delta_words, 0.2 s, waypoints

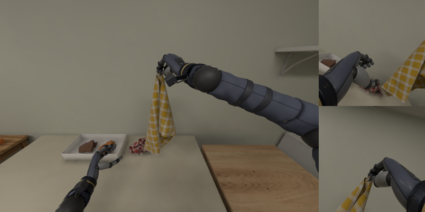R 4 65 481, -45 50 74, -26 -87 42, 0, tips 13 52 120, 20 56 125, 4 58 126, -13 51 122, -27 53 110. L -208 422 370, 64 23 73, 62 40 -67, 50, tips 15 -14 125, 21 -79 126, 4 -79 126, -13 -80 122, -28 -82 110. Base. Head 0 25. Camera 1510, 0 42 91, 100 0 0

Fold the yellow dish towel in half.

R up 5t507524485i499480490m501488494r500500500l500500500 L left 2 down 4 near 6 tipaway 4 tipleft 4 open 1t500499500i500500500m500500500r500500500l500500500 B500500500 E500500
